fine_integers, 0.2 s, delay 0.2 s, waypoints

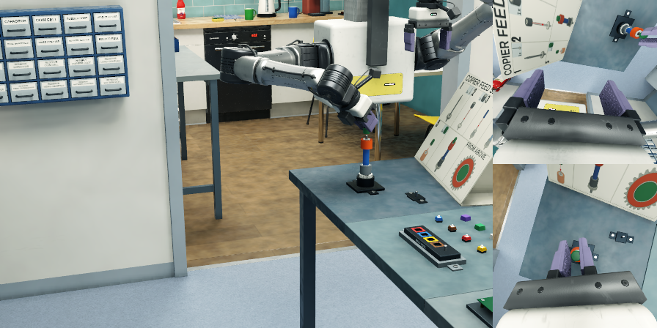R 520 -210 182, -27 65 -71, 92 39 0, 17. L 449 -9 367, 0 0 -100, 0 -100 0, 94. Camera 2147 -939 620, -93 22 -30, 24 97 -3
51979,-21025,18158,-13450,-20231,-5586,1695,44858,-909,36656,-31411,2,-9,9400

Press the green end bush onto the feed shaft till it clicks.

51880,-20883,17269,-13479,-20210,-5616,22,44851,-914,36657,-31412,2,-9,9400
